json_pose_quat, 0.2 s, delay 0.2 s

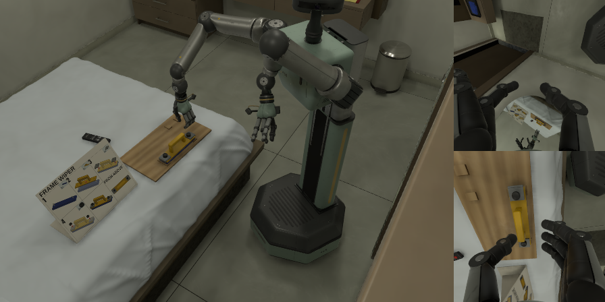R 489 -429 214, 3 0 -100, -42 91 -1, 41, tips 0 -31 145, 23 29 146, 0 28 147, -23 28 147. L 312 112 461, 24 55 -80, -76 -40 -51, 36, tips 0 28 145, 23 -101 131, 0 -26 146, -23 -102 129. Base. Camera 998 1130 1648, -30 -63 -72, -88 46 -3
{"right": {"position": [0.489, -0.429, 0.214], "rotation": [0.012, -0.217, 0.976, -0.004], "gripper": 0.041, "thumb": [0.000, -0.031, 0.145], "index": [0.023, 0.029, 0.146], "middle": [0.000, 0.028, 0.147], "ring": [-0.023, 0.028, 0.147]}, "left": {"position": [0.312, 0.112, 0.461], "rotation": [0.318, -0.837, 0.444, 0.026], "gripper": 0.036, "thumb": [0.000, 0.028, 0.145], "index": [0.023, -0.101, 0.131], "middle": [0.000, -0.026, 0.146], "ring": [-0.023, -0.102, 0.129]}, "base": [0.000, 0.000, 0.000]}

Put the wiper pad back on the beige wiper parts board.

{"done": true}
